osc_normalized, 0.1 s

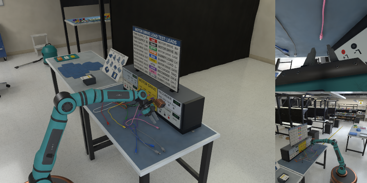R 894 -253 74, 23 -54 -81, 92 38 0, 38. Camera -125 -1305 1070, 56 69 -46, 77 -64 -2

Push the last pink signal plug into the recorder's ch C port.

[0.018, -0.010, -0.052, -0.059, -0.018, -0.095, 0.31]
